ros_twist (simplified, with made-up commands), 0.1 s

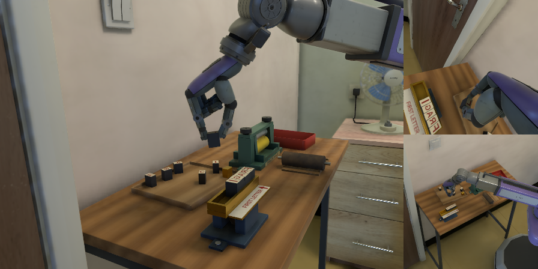R 710 -54 150, -10 4 -99, 91 -41 -10, 1, tips 15 32 122, 16 63 122, 7 32 71, -8 28 65, -17 31 57. Base. Camera 915 475 285, -32 -92 -24, -94 34 -4

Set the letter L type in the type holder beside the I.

twist: {linear: {x: 0.033, y: 0.198, z: -0.036}, angular: {x: 0.08, y: 0.09, z: -0.92}}
gripper: {position: 0.000}
thumb: {thumb_x: 0.000, thumb_y: 0.000, thumb_z: 0.000}
index: {index_x: 0.000, index_y: 0.000, index_z: 0.000}
middle: {middle_x: 0.000, middle_y: 0.000, middle_z: 0.000}
ring: {ring_x: 0.000, ring_y: 0.000, ring_z: 0.000}
little: {little_x: 0.000, little_y: 0.000, little_z: 0.000}
cmd_vel: {linear: {x: 0.000, y: 0.000}, angular: {z: 0.00}}
